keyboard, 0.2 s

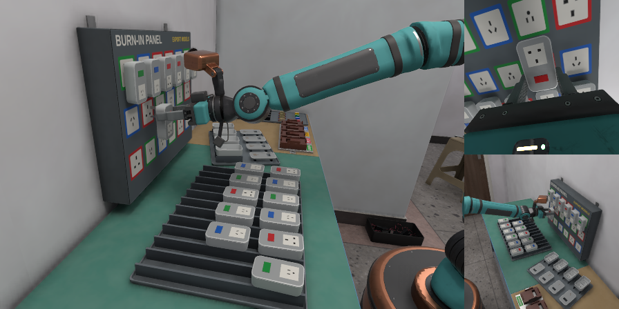R -161 197 723, -97 17 17, -17 0 -98, 53. Camera 437, 2 39 92, 100 -4 0

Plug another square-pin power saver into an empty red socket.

> a6 w1 x6
